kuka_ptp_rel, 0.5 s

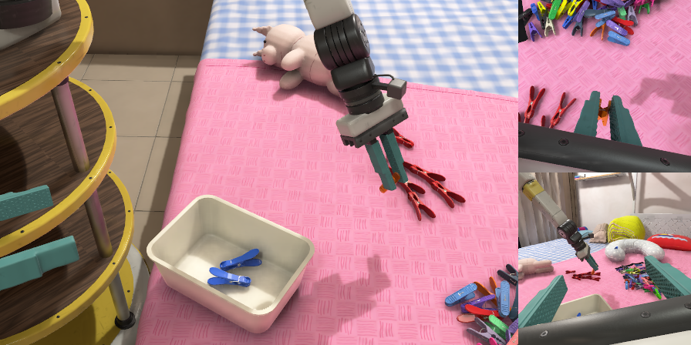R joints 32 59 12 120 77 67 -12, 515 -14 881, 23 97 -7, 95 -21 22, 110. L joints 70 70 33 92 57 -10 40, 591 545 646, 52 7 -85, -19 -96 -20, 16. Camera 952 -124 1298, -55 51 -66, 68 73 0

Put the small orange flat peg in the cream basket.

R: PTP_REL {A1 -0.05, A2 0.04, A3 0.02, A4 -0.06, A5 0.01, A6 -0.03, A7 0.05}
L: PTP_REL {A1 13.20, A2 5.41, A3 15.17, A4 22.73, A5 -17.18, A6 -22.33, A7 13.85}
L: GRIP(9.4)
